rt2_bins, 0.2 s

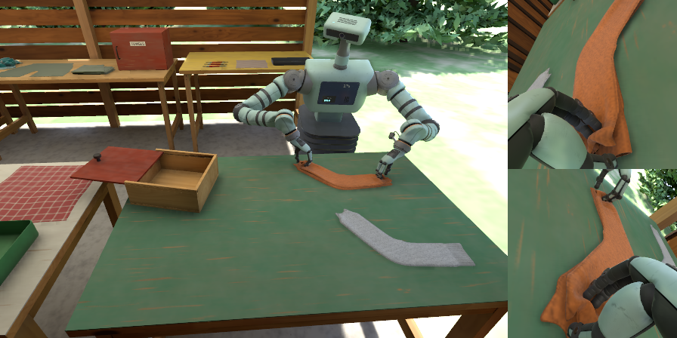R 494 -193 19, 0 0 -100, 55 83 0, 28, tips 13 19 104, 17 60 105, 4 60 105. L 571 129 19, 0 0 -100, -59 81 0, 29, tips 13 -19 104, 18 -60 105, 3 -60 105. Base. Camera 1553 -353 670, -84 -4 -55, -5 100 0

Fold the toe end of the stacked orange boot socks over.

0 129 128 142 133 124 123 114 128 124 128 128 132 128 128 132 128 127 129 144 128 128 128 127 128 130 128 128 127 128 128 127 128 128 128 128
